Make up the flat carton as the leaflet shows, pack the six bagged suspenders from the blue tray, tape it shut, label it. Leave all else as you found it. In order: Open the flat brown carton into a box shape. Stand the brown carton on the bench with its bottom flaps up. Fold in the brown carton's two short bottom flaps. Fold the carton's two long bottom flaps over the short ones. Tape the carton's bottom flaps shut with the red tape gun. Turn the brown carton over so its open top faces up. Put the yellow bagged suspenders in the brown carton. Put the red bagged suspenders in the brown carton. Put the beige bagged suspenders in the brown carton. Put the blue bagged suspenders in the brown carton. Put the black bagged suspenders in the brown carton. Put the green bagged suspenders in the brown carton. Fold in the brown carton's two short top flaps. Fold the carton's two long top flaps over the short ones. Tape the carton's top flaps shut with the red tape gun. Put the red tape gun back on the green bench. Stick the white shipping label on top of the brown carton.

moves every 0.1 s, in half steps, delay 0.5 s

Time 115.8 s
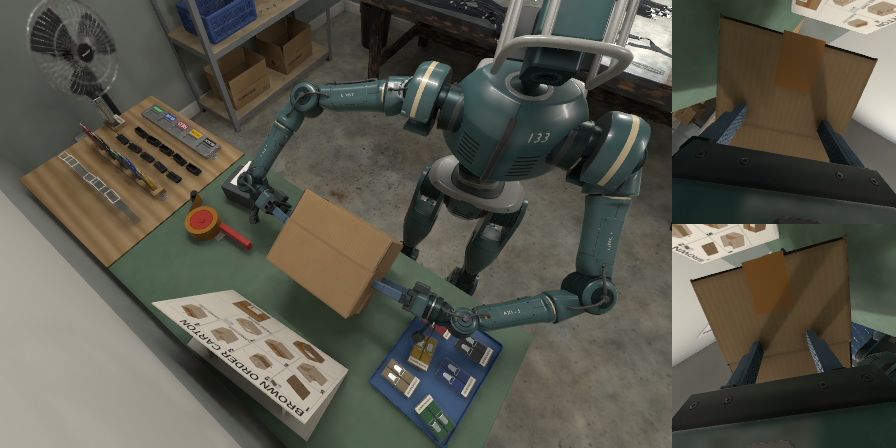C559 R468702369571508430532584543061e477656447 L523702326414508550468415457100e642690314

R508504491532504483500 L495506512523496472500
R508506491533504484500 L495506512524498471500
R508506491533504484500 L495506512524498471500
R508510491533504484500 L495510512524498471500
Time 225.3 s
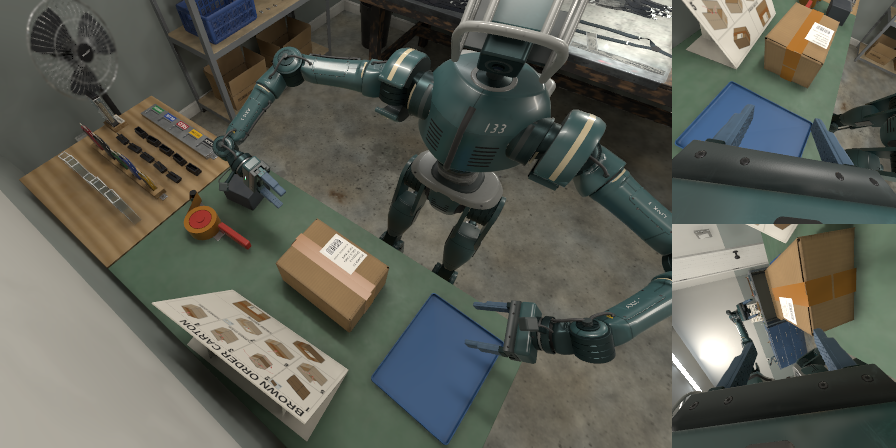C559 R457689384572534440473594522080e464644469 L573692297430565531540500592080e676655316

done
